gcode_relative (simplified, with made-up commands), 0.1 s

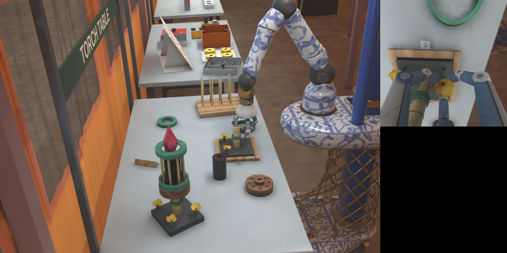R 396 81 60, 1 -1 -100, -88 47 -1, 8, tips 0 -14 132, 11 6 132, -9 5 132. Base. Camera 618 1648 985, 1 -87 -49, -100 2 -6

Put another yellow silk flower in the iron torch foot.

G91 G1 X0.1 Y0.0 Z-1.8 A0.0 B0.0 C0.0 S0.0
